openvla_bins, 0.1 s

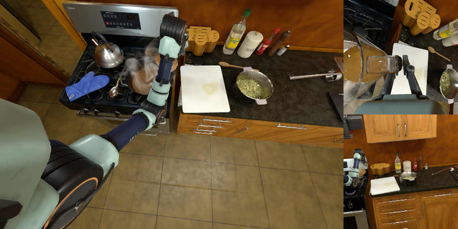R 48 -335 585, 18 -29 94, 92 -28 -26, 10. Base. Head 96 68. Camera 680, 0 -37 -93

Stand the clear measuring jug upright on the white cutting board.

128 128 129 128 126 129 0 128 128 128 128 128
